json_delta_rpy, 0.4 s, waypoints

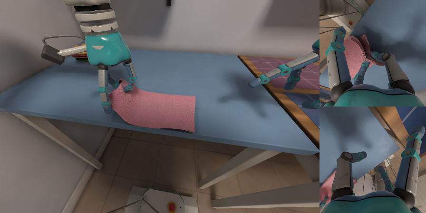R 370 -249 892, 1 1 -100, -100 2 -1, 41, tips 0 -27 123, 92 0 112, 0 27 123, -96 0 108. L 369 145 862, 1 -4 -100, 1 100 -4, 1, tips 0 5 123, 76 0 121, 0 -10 121, -75 0 122. Base. Head 9 46. Camera 156 12 1031, 69 10 -72, 15 -99 0

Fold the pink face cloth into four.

{"right": {"position": {"x": 0.0, "y": 0.0, "z": -0.1}, "thumb": {"thumb_x": 0.0, "thumb_y": -0.2, "thumb_z": -0.1}, "index": {"index_x": 3.9, "index_y": 0.0, "index_z": -3.9}, "middle": {"middle_x": 0.0, "middle_y": 0.1, "middle_z": 0.0}, "ring": {"ring_x": -0.1, "ring_y": 0.0, "ring_z": -0.1}}, "left": {"position": {"x": -0.7, "y": -17.6, "z": 12.9}, "rotation": {"roll": 0.7, "pitch": 0.3, "yaw": 0.0}, "grip": 0.00, "thumb": {"thumb_x": 0.0, "thumb_y": -23.2, "thumb_z": -18.0}, "index": {"index_x": -0.4, "index_y": 0.0, "index_z": 0.2}, "middle": {"middle_x": 0.0, "middle_y": 28.9, "middle_z": -22.6}, "ring": {"ring_x": 0.1, "ring_y": 0.0, "ring_z": -0.2}}}
